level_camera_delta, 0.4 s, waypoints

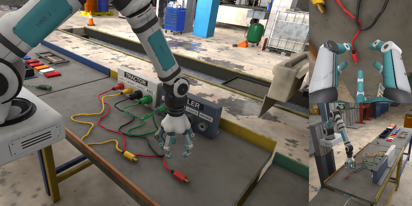R 117 543 694, 10 99 -4, 97 -11 -23, 77, tips 0 -47 147, 44 -15 147, 27 37 147, -28 38 146, -44 -15 147. Base. Camera 1493, 3 46 89, 100 -7 0

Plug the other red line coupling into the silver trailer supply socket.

R494525457499533498499t500500500i500500500m500500500r500500501l500500500 B500500500
